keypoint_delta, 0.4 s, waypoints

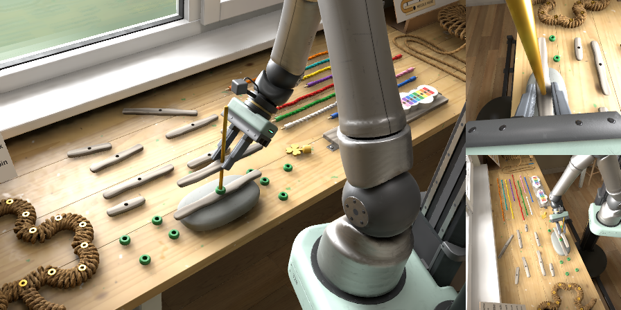R 27 717 822, -52 73 -44, -64 0 77, 24. Base. Camera 1617, 4 65 76, 100 -7 0

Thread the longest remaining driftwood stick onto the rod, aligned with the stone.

R500561500485501519515500482 B500500500
